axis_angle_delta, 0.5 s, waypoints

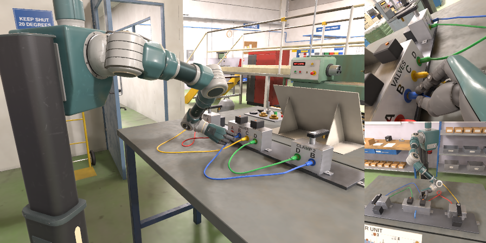R 586 -370 54, 64 -64 -43, -71 -70 -2, 0, tips 14 34 125, 23 48 125, 5 51 126, -10 41 62, -21 40 56. Base. Camera -488 -534 415, 90 36 -26, 36 -93 -2

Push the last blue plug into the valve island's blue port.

position: -0.1 0.2 -0.3; rotation: -0.13 -0.99 -0.07 0.3; gripper: 0.0; thumb: 0.3 1.6 -0.4; index: -0.1 -0.4 -0.1; middle: 0.1 -0.8 -0.3; ring: 0.0 0.0 -0.1; little: 0.0 0.0 -0.1
base: 0.1 0.0 0.0
